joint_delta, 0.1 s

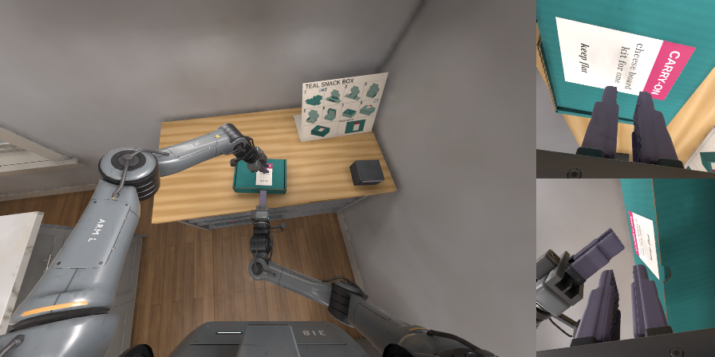R joints 4 2 -74 75 72 -11 -74, 434 21 124, 98 -3 -19, -19 1 -98, 16. L joints 76 13 -112 61 -42 16 52, 560 12 120, -1 -42 -91, 100 -3 0, 18. Torso joints 627. Base. Head 0 69. Camera 216 0 875, 36 0 -93, 0 -100 0

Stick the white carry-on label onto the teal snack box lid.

R479500509518504527481500 L499536510579502455518500 B500500500
